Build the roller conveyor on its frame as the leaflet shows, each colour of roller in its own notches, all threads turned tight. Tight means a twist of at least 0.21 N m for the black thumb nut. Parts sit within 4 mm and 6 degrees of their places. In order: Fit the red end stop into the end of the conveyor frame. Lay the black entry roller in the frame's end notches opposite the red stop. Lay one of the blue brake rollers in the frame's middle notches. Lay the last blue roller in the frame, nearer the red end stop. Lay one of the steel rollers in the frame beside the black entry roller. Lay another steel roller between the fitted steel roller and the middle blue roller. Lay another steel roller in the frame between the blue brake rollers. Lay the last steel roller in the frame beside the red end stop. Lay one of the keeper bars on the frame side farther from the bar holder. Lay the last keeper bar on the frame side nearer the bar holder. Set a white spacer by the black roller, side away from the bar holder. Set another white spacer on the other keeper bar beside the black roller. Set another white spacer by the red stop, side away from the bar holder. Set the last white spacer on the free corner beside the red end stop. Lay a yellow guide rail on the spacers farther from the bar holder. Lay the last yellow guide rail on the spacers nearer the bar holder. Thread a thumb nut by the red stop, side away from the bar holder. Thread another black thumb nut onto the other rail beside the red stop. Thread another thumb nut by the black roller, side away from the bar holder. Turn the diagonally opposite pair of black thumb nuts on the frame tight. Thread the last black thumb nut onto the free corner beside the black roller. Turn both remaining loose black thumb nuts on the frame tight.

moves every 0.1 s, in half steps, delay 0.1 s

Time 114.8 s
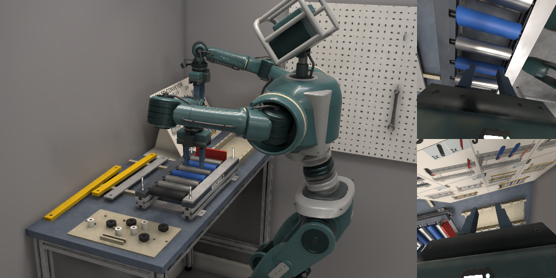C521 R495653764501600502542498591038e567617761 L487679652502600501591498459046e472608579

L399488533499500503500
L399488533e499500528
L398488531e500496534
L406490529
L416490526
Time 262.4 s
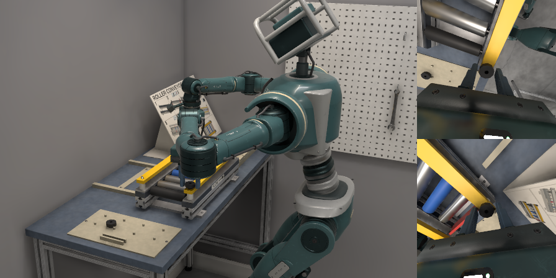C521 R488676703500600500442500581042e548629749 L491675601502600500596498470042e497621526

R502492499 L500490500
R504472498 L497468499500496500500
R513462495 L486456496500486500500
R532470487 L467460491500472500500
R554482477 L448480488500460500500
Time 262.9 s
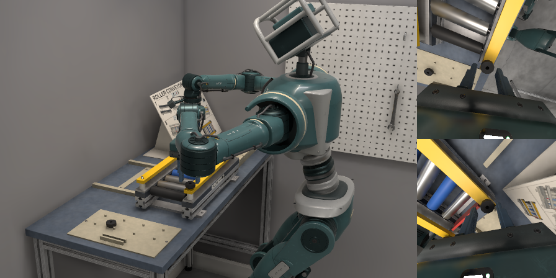C521 R490671702500600500442500581042e549626750 L488669600502600500597498477042e497619526

R573484467 L432506485500452500500
R582484462 L423526481498446501500
R583484461e519484514 L415536478498442501500
R575488466e517472514 L410540477500438500500
R560490472e512476509 L407540476501436502500
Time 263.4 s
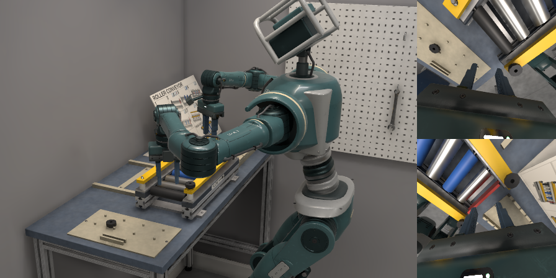C521 R510666693499600500441499581042e554623754 L469673596502600500597498525042e497621526

R547492478 L408540478499438503500
R541496480 L409538480499440503500
R539500481 L416538480499444503500
R539498480 L430530481499452503500
R537500484 L442526486501460502500
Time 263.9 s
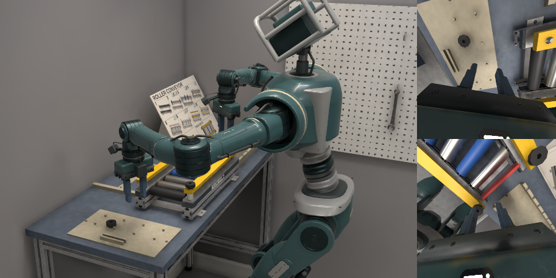C521 R522665688500600500442500581042e555622755 L445683590501600501569499572042e492623531

R530506488 L448524488500464500500
R518512492 L450526489498466501500
R509510495 L453528489499466503500
R502506499 L464526493501474502500
L479522495500486500500
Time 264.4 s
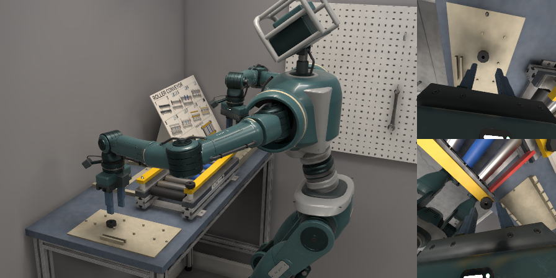C521 R528667685500600500442500581042e555623755 L432690586501600501542499591042e488626537

L490514499
L497508499
L500504500501500502500
hold
hold
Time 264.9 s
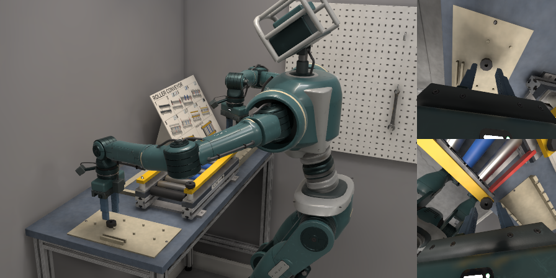C521 R528667685500600500442500581042e555623755 L430693586501600501539499592042e487627538

L500516500
L500534500
L502538499497502499500
L500530500
L500518500500500500500
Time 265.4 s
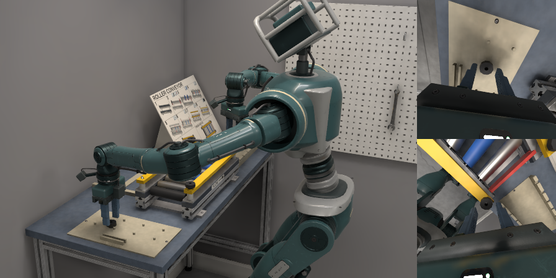C521 R528667685500600500442500581042e555623755 L430698586501600500539499592042e487628539

L502510499
L500504500
L500502500
hold
hold
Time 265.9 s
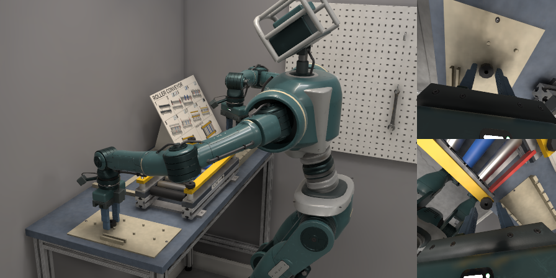C521 R528667685500600500442500581042e555623755 L430701586501600500539499592042e487629539

hold
L500500500500500500460
L500500500500500500460
L500500500500500500460
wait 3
L500488500500498500500
L501464502500494500500
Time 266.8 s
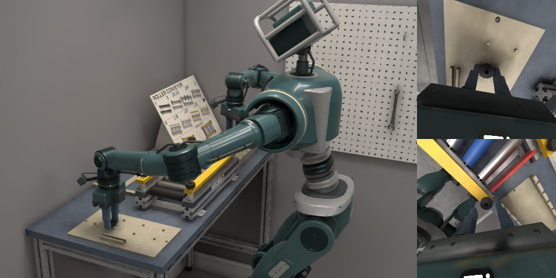C521 R528667685500600500442500581042e555623755 L431701586501600500539499592031e487629539

L504446507500476500500
L509440516500446500500
L515442528500424500500
L524450539500414500500
L532456549500412500500
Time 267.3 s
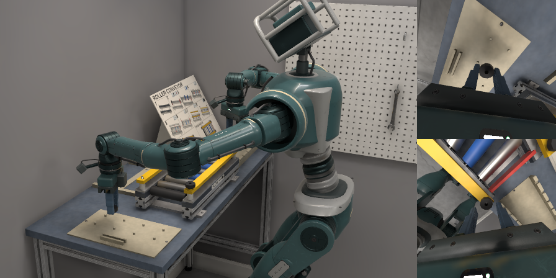C521 R528667685500600500442500581042e555623755 L433687590500600501497499600031e487626538

L534462554499412498500
L533466555499412498500e486490519
L532468553500412500500e486486519
L532470549500420500500e487492518
L528474542500432500500
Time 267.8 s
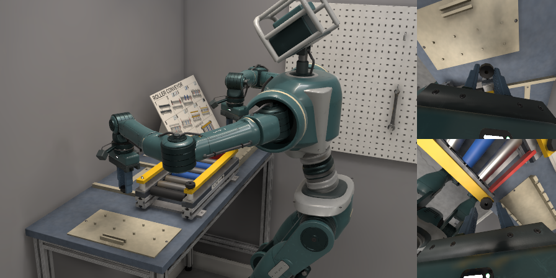C521 R528667685500600500442500581042e555623755 L442677604500600500426500568031e484623542

L522478536500442500500
L517480532502448499500
L519484531502452499500
L519486531500454500500
L518488529500456500500
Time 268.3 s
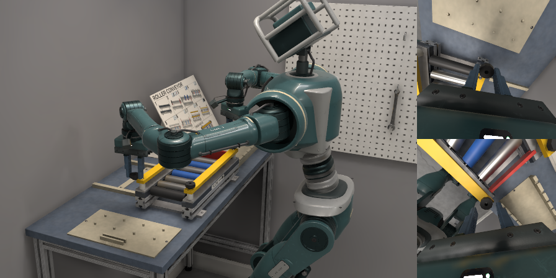C521 R528667685500600500442500581042e555623755 L447672613501600501403501524031e481623547

L518490529500460500500
L515496524500470500500
L508502514
L503506505
L501506502
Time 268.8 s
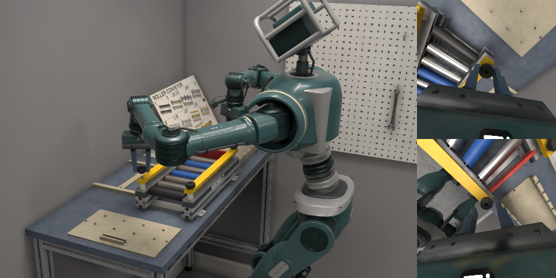C521 R528667685500600500442500581042e555623755 L451671619501600500400501498031e480623550

hold
L500502500
hold
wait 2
L500502500
L500506500500498500500
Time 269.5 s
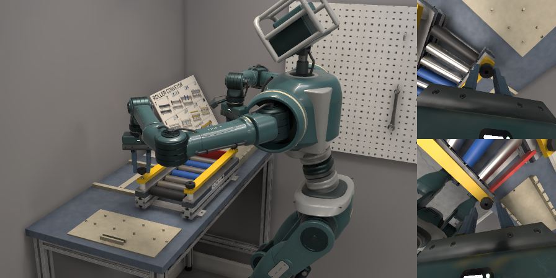C521 R528667685500600500442500581042e555623755 L451672619501600501400501499031e480623550

L499510498
L499510498
L500510500
L500510500
L500508500
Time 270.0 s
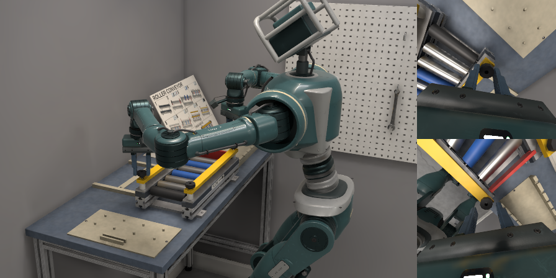C521 R528667685500600500442500581042e555623755 L451674619501600501400501498031e480625549

L500496500
hold
hold
hold
hold
hold
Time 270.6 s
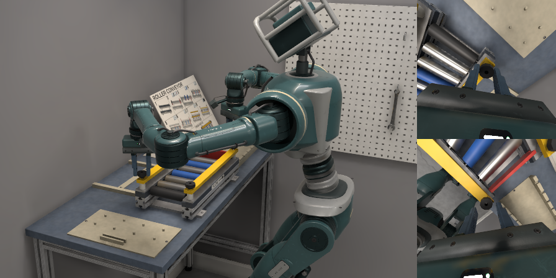C521 R528667685500600500442500581042e555623755 L451674619501600501400501498031e480625550

R500500500500474500500 L500500500500516500500
R500500500500444500500 L499504498500536500500
R500500500500418500500 L499504498500568500500
R500500500500402500500 L500502500500596500500
R500500500500394500500 L500500500500606500500
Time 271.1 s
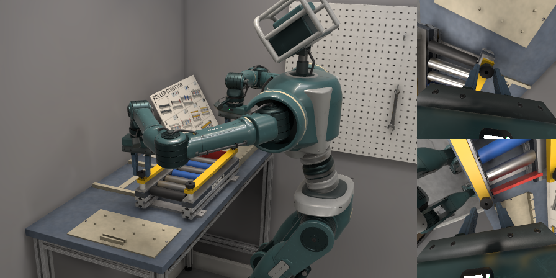C521 R528667685500600500412500548042e555624755 L451674619501600501406500534031e480624550

R500500500500392500500 L500500500500608500500
R500500500500392500500e500496500 L499500498501608502500
R500500500500392500500 L499500498501606502500
R500500500500392500500 L499500498501606502500
R500500500500392500500 L499500498501608502500
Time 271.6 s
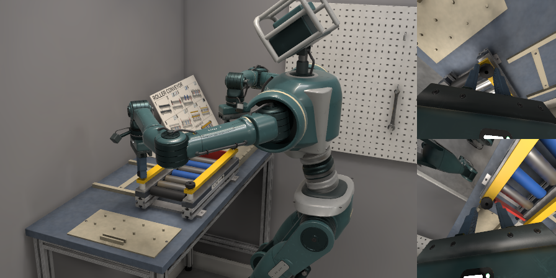C521 R528667685500600500417500444042e555624755 L451674619501600501485499599031e480624550

R499500498500392500500 L500500500501608502500e501494497
R499500498500392500500 L500500500501606502500
R500500500500392500500 L500500500500606500500
R500500500500392500500 L500500500500608500500
R500500500500392500500e500498500 L500500500502608499500
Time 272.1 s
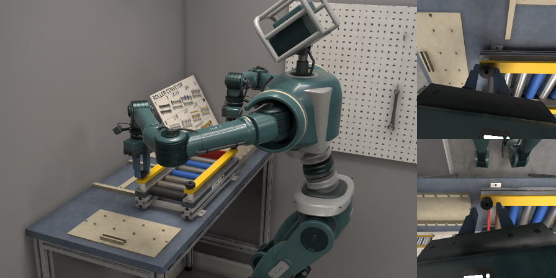C521 R528667685500600500501500400042e555625754 L451674619501600501574499567031e480624549

R500500500501392502500 L500500500502606499500
R500500500501392502500 L500500500500606500500
R500500500500398500500 L500500500500608500500
R500500500500430500500 L500500500502608499500
R500500500500466500500 L500500500502606499500
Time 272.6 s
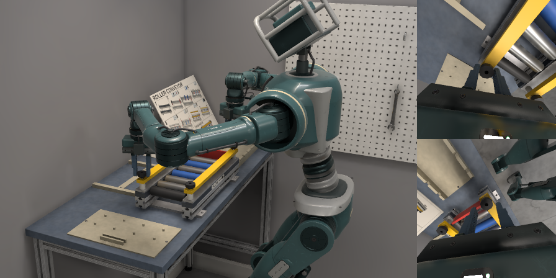C521 R528667685500600500576500435042e555625754 L451674619501600501599500485031e480623549

R500500500500488500500 L500500500502606499500e501494497
L500498500502608499500
L500498500500608500500
L500498500500608500500
L500496500500608500500
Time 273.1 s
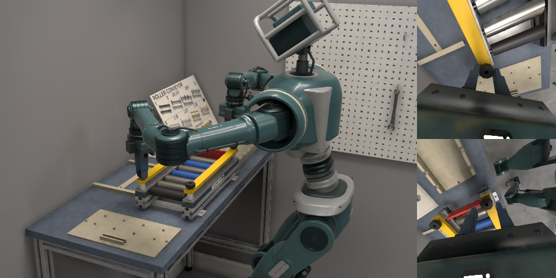C521 R528667685500600500581500442042e555625754 L451674619501600501533501406031e480623549

L500496500500606500500
L500494500500606500500
L500494500500606500500
L500494500503608501500e501492497
L500492500503600501500
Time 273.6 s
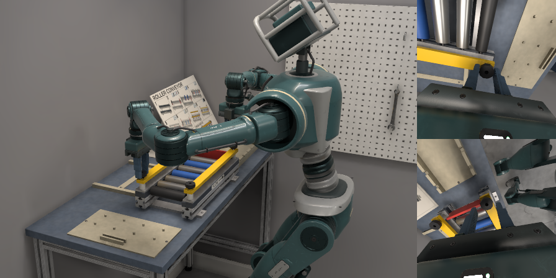C521 R528667685500600500581500442042e555625754 L451674619501600501449501414031e480623550

L500492500500564500500
hold
hold
hold
L500500500
hold
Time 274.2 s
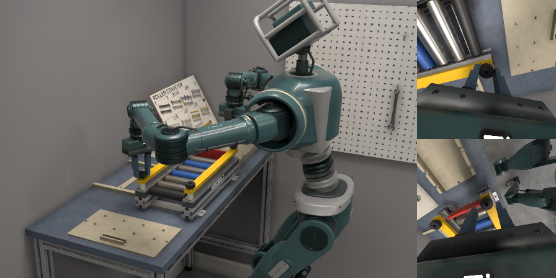C521 R528667685500600500581500442042e555625754 L451674619501600501420501440031e480622550

hold
hold
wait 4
R500514500 L500496500500474500510
R500526500 L500494500500446500500
R502528499 L502494499500418500500
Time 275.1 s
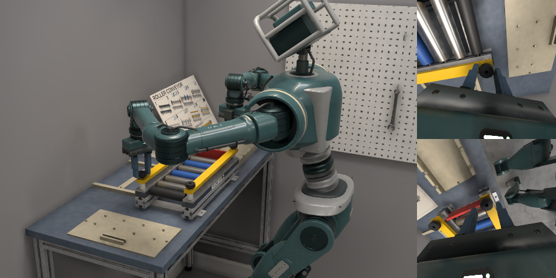C521 R528670685500600500581500442042e556627754 L451674619501600501433501426041e480622550

R499524498 L502498499500398500500
R499522498 L499500498500388500500
R500518500 L500502500498386501500
R501512502 L500502500498386501500
R500508500502500499500 L500502500500386500500e500498500
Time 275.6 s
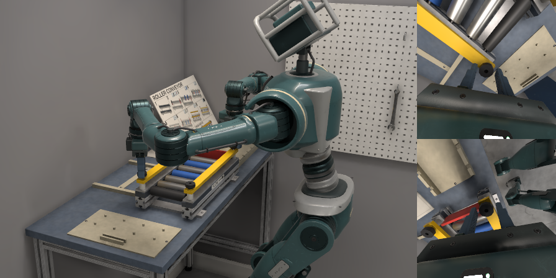C521 R528675685500600500581500442042e556629754 L451674619501600500515500401041e480623550

L500502500500386500500
L500502500500386500500
L500502500500386500500
L500500500500386500500
L500500500500386500500
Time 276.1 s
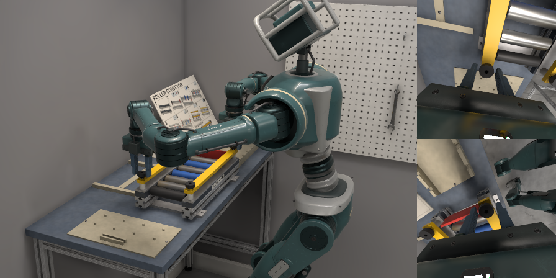C521 R528675685500600500581500442042e556630754 L451674619501600500593499464041e480623550

L500500500500388500500e501496497
L500500500498388501500
L500500500498386501500
L500500500500386500500
L500500500500386500500
